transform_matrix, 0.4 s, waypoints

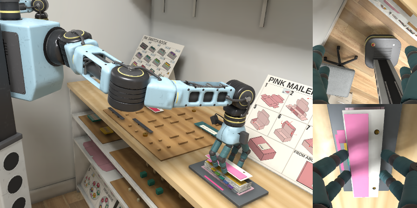R 135 -711 62, 0 0 -100, 81 -58 0, 45, tips 19 -31 130, 19 30 131, -19 31 131, -19 -30 131. L 416 222 237, 0 0 -100, 0 -100 0, 112, tips 19 66 131, 19 -66 131, -19 -66 131, -19 66 131. Base. Camera -647 -794 538, 86 35 -36, 39 -92 4
right matrix: 0.581 0.814 -0.004 0.135 0.814 -0.581 0.002 -0.711 0.000 -0.004 -1.000 0.062; gripper: 0.045; thumb: 0.019 -0.031 0.130; index: 0.019 0.030 0.131; middle: -0.019 0.031 0.131; ring: -0.019 -0.030 0.131
left matrix: 1.000 0.001 -0.002 0.416 0.001 -1.000 0.001 0.222 -0.002 -0.001 -1.000 0.237; gripper: 0.112; thumb: 0.019 0.066 0.131; index: 0.019 -0.066 0.131; middle: -0.019 -0.066 0.131; ring: -0.019 0.066 0.131
base: 0.000 0.000 0.000

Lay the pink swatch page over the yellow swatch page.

right matrix: 0.581 0.814 -0.003 0.135 0.814 -0.581 0.002 -0.711 -0.001 -0.004 -1.000 0.056; gripper: 0.030; thumb: 0.019 -0.028 0.131; index: 0.019 0.026 0.131; middle: -0.019 0.026 0.131; ring: -0.019 -0.026 0.131
left matrix: 1.000 0.001 -0.001 0.416 0.001 -1.000 0.000 0.222 -0.001 0.000 -1.000 0.237
base: 0.001 0.000 0.000
